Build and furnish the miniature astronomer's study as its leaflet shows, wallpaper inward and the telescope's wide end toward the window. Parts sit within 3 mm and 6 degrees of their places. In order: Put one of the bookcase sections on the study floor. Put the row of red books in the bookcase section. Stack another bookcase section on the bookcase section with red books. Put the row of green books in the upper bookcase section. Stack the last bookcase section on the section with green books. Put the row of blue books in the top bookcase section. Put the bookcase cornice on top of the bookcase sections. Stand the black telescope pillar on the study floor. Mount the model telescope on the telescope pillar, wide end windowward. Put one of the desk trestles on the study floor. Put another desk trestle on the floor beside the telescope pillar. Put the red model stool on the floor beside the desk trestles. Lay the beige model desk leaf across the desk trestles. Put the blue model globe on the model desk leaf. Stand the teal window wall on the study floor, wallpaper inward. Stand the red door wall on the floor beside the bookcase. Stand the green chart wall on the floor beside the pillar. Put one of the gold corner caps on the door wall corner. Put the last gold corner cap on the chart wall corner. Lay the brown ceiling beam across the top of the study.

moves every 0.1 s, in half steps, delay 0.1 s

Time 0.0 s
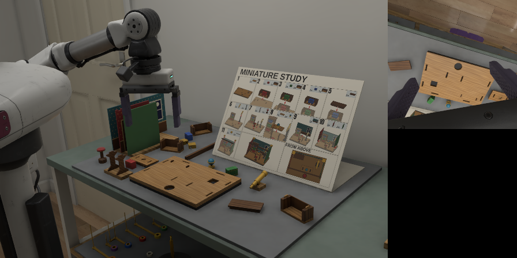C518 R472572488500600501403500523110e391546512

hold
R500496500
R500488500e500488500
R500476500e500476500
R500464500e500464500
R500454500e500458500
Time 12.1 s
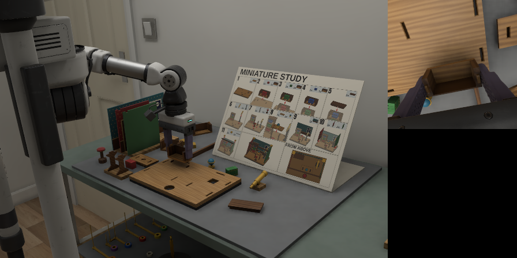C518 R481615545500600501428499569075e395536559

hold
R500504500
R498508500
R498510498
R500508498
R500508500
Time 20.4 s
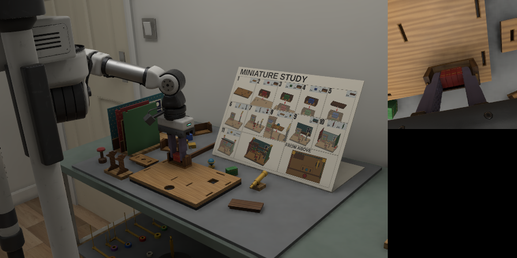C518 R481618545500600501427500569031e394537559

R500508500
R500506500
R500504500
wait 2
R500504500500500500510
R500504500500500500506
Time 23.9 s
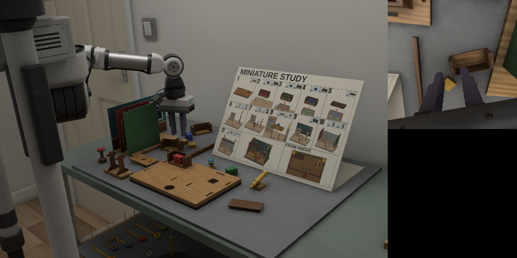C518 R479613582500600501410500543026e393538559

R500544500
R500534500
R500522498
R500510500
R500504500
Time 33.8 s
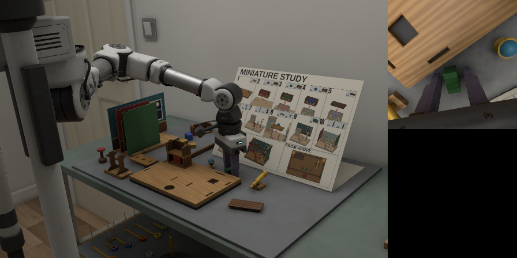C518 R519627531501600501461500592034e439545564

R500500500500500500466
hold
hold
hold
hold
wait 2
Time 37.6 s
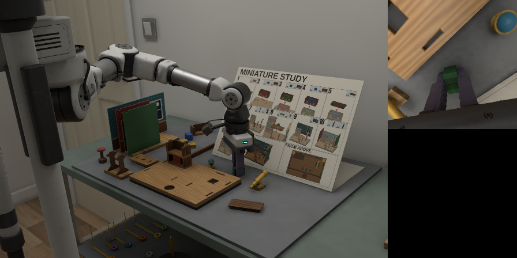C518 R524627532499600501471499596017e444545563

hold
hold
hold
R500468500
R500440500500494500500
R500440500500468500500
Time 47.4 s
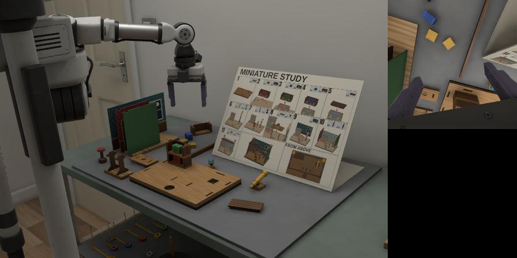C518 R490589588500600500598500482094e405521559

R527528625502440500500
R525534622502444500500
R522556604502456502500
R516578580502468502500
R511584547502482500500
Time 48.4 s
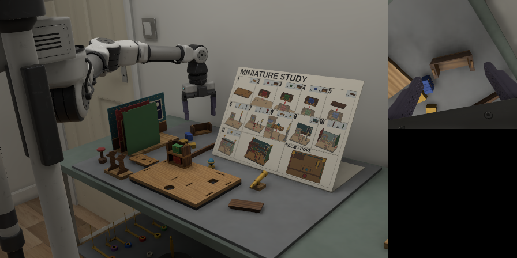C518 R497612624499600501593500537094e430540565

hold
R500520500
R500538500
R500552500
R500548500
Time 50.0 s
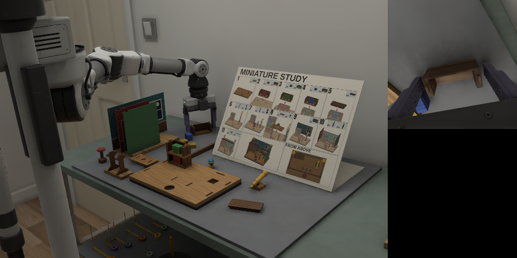C518 R497624624499600501593500538085e431546565

R500500500500500500490
R500500500500500500490
R500500500500500500490
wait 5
R500470498
R499438494500502500500
R494408477500512500500
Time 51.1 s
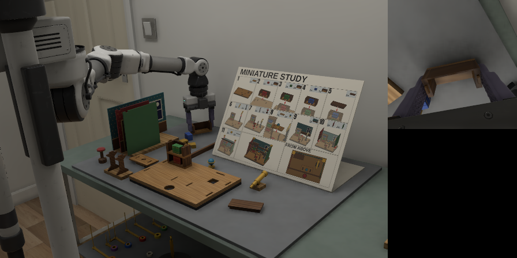C518 R497623624499600501593500538075e431546565

R489404453500522500500
R482420422500534500500
R478444398498546500500
R476462382498554500500
R475470378498556500500e427470483
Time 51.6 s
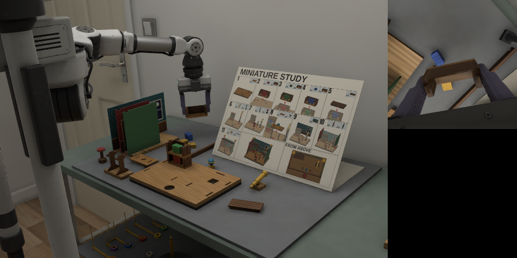C518 R494602610500600502599500516075e417531563

R473472377498558500500
R473472377498558500500
R475472378498558500500
R475472378498558500500
R475472378498556500500
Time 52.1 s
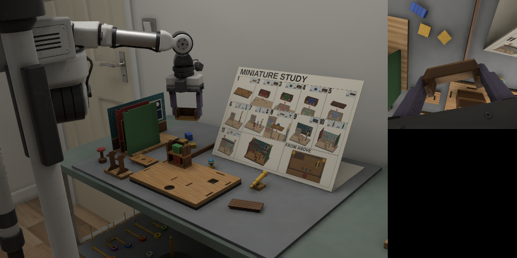C518 R487594576500600502592501462075e401523558

R473476377498550500500
R476490380498540502500
R477508392498528502500
R487532427498514500500
R493550467
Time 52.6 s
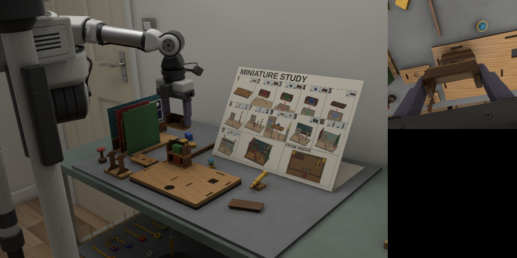C518 R482591549499600502574502433075e393518554

R498540490498502500500
R500518498
hold
R500500500
hold
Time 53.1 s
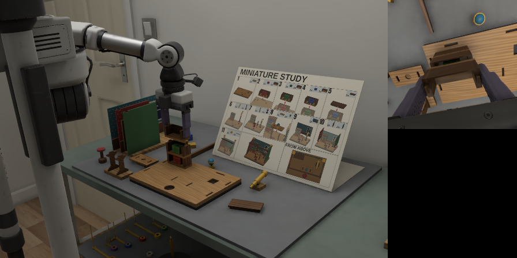C518 R481598545499600501573501431075e394520555

hold
R500502500498500498500
R500506500
R500508502
R500510502
R500510500
R500510498
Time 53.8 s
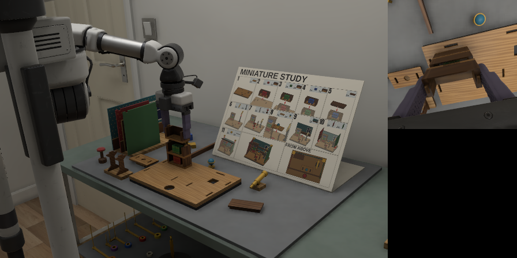C518 R481600545500600500573500431075e393522555

R500508500
R500508500
R500510500
R500510500
R500508500
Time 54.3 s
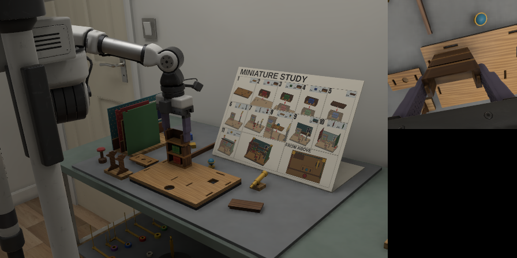C518 R481602545500600500573500431075e394523556

hold
hold
R500500500
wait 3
R500500500500500500513
hold
hold
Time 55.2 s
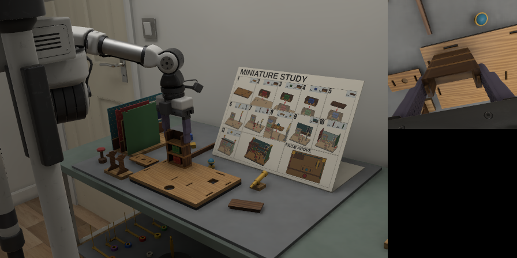C518 R481603545500600500573500431075e394523556

hold
hold
hold
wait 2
R500472500
R500440502500500500462
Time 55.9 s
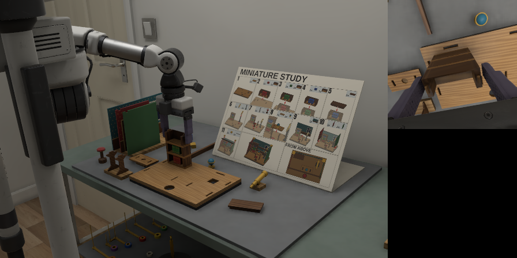C518 R481603545500600500573500431088e394523556

R499410506e486484488
R501406518500502500500e485502494
R505438556500504500500e494516503
R508482594500508500500e505522509
R509514614500514500500e512528514
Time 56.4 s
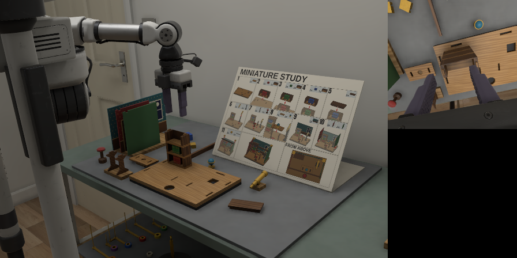C518 R481584552500600500571500430050e391521554

R510528618500518500500
R510532618500520500500
R510534618502520500500
R510534618502522500500
R510536618502522500500
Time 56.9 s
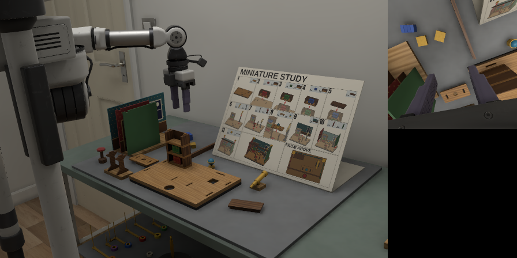C518 R483590579500600500561500421050e396529558

R512538616502520500500
R510548608502518500500
R507570586502516500500
R505590558502512500500
R503588530
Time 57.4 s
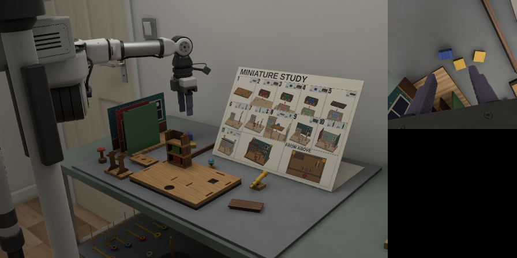C518 R485604607500600500546500411050e406538563

R502570512
R501542504
R502520500
hold
hold
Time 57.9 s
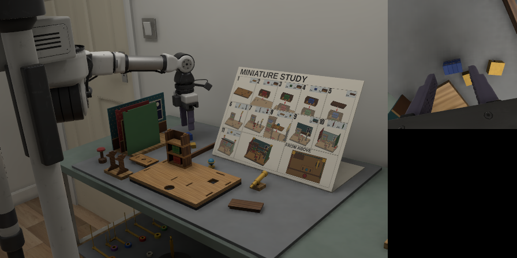C518 R486616610500600500544500410050e409546564

hold
R500514500502502500500
R500528500
R500538500500502500500
R500538500
R500530500
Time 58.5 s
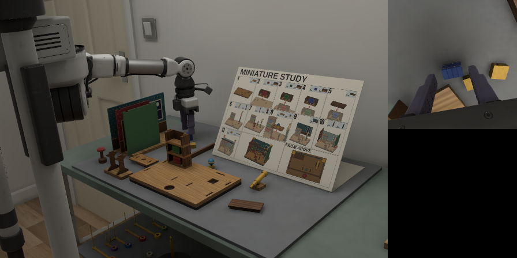C518 R486620610500600501543501410050e409548564

R500520500
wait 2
R500500500
R500500500500500500460
R500500500500500500460
R500500500500500500460
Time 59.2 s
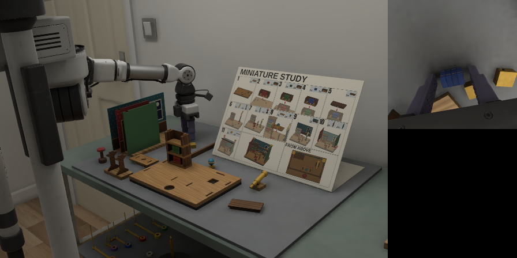C518 R486625610500600501543501410050e410550564

hold
R500500500500500500461
hold
hold
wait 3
R500470500
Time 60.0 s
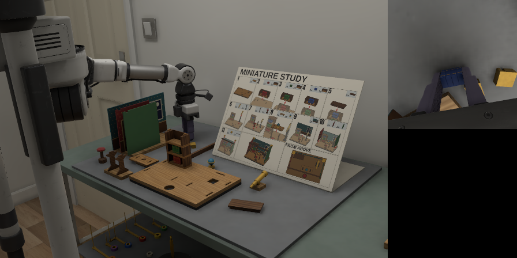C518 R486625610500600501543501410031e410550564

R500436498
R498402490500496500500
R496388476500492500500
R495390454500488500500
R493404428500484500500
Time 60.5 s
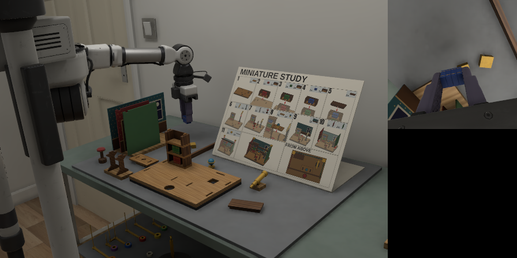C518 R485608608500600501545501411031e407541563

R493424404498482500500
R491436390498480500500e459460480
R491444386498480500500e462462479
R488444384498480500500e466460479
R490444384498480500500e470458478
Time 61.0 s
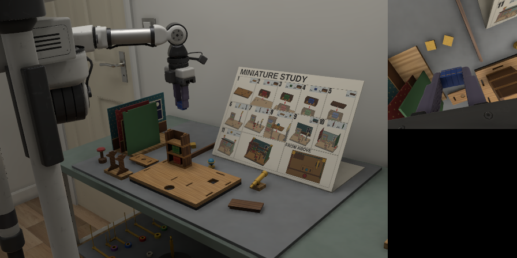C518 R484587581500600502560501420031e397528559

R490444384498480500500
R490446384498482500500
R491454386498486500500
R491494402498490500500
R494542424498494500500
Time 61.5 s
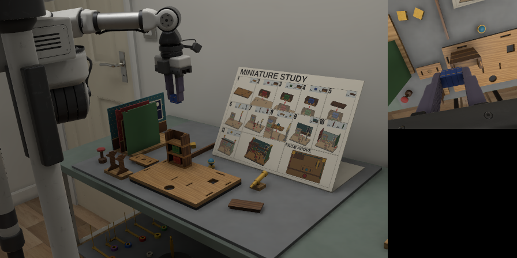C518 R482575555500600502571501429031e391517553

R497586456
R502608484
R500602498
R500580500
R500544500
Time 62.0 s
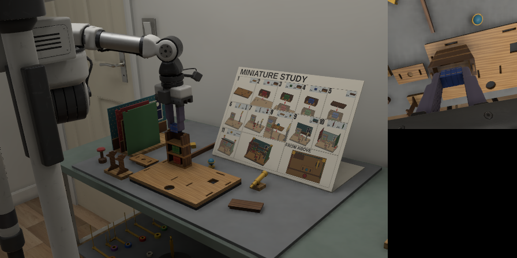C518 R481596545500600501572501431031e392523555

R500518500
hold
R500500500
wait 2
R500502500
R500504500
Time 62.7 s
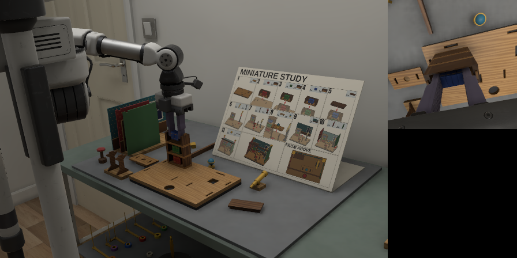C518 R481600545500600501572500431031e393525556

R500508500
R500508500
R500508500
R500508500
R500506500
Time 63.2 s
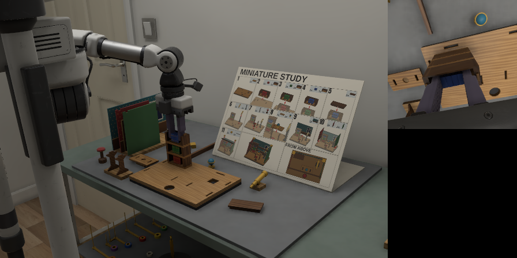C518 R481602545500600501572501431031e393526556

hold
hold
R500502500500500500510
R500502500500500500506
hold
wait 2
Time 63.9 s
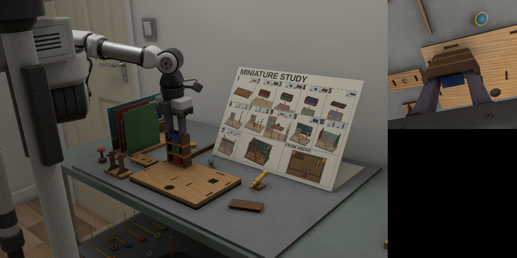C518 R481603545500600501572500431039e393526557

hold
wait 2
R500468500
R500432500500500500517
R498398500
R501388496e493458483
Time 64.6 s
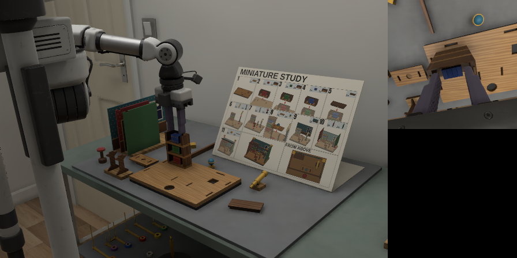C518 R481597545500600501572500431037e392523555

R522406470500506500500e521484503
R542442441500514500500e556506522
R560488416498528502500e588512533
R568522403498542502500e608512534
R571540398500552500500
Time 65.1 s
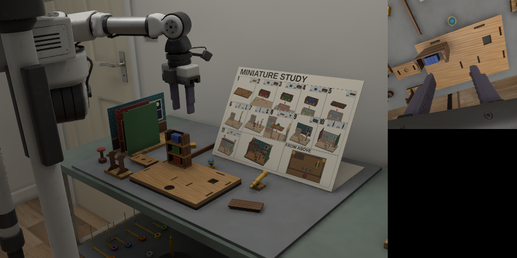C518 R490579532500600501562501422054e400519557

R571542398500558500500
R571542398500560500500
R573540398498562500500
R572540400498562498500
R570542400500560498500
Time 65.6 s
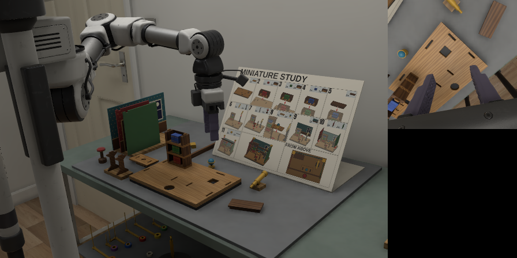C518 R508589506500600501515501401054e434523561

R568550403500558498500
R565560409500556500500
R550582432500546500500e593556474
R532600457500532498500
R515598479498516498500
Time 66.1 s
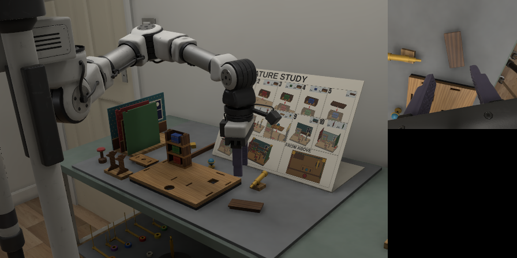C518 R523603486500600501471501404054e466531554

R505578493
R502544500500502500500
R500518500
hold
hold
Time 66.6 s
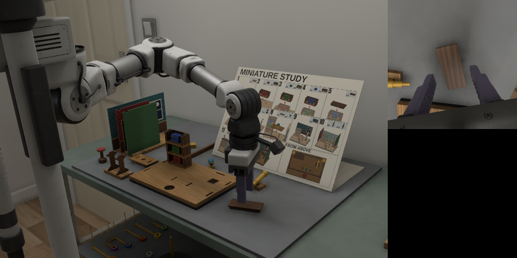C518 R525619483500600501464501407054e471540552

hold
R500512502
R502524502
R502532500
R500532498
R498526498
